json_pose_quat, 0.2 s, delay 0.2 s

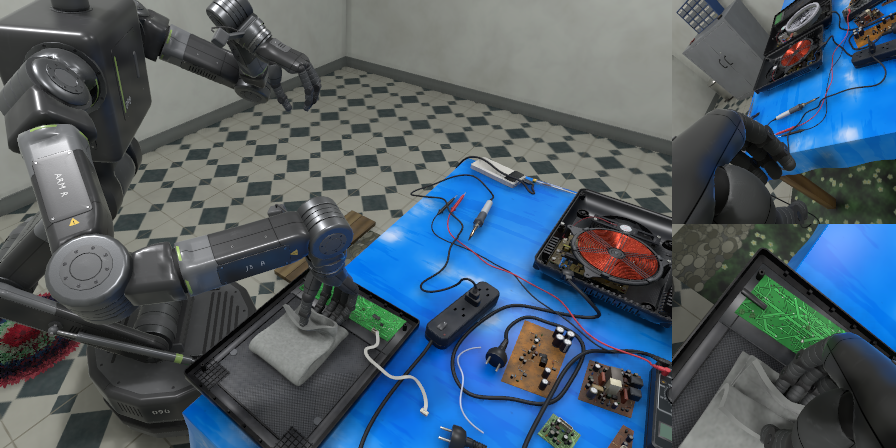R 435 -410 46, -39 -31 -87, 60 64 -49, 28, tips 15 25 125, 21 68 125, 4 68 125, -13 68 122, -28 69 109. L 435 -22 280, 16 -7 -99, -93 33 -17, 28, tips 15 -25 124, 21 -68 125, 4 -68 125, -12 -69 122, -28 -71 109. Camera 428 -914 667, 8 77 -63, 99 -10 0
{"right": {"position": [0.435, -0.410, 0.046], "rotation": [0.126, -0.364, -0.896, 0.222], "gripper": 0.028, "thumb": [0.015, 0.025, 0.125], "index": [0.021, 0.068, 0.125], "middle": [0.004, 0.068, 0.125], "ring": [-0.013, 0.068, 0.122], "little": [-0.028, 0.069, 0.109]}, "left": {"position": [0.435, -0.022, 0.280], "rotation": [0.046, -0.574, 0.815, -0.072], "gripper": 0.028, "thumb": [0.015, -0.025, 0.124], "index": [0.021, -0.068, 0.125], "middle": [0.004, -0.068, 0.125], "ring": [-0.012, -0.069, 0.122], "little": [-0.028, -0.071, 0.109]}}

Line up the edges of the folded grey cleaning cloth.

{"right": {"position": [0.447, -0.398, 0.049], "rotation": [0.144, -0.359, -0.899, 0.205], "gripper": 0.027, "thumb": [0.015, 0.027, 0.125], "index": [0.021, 0.067, 0.125], "little": [-0.027, 0.070, 0.109]}, "left": {"middle": [0.004, -0.069, 0.125], "ring": [-0.012, -0.068, 0.122], "little": [-0.028, -0.070, 0.110]}}
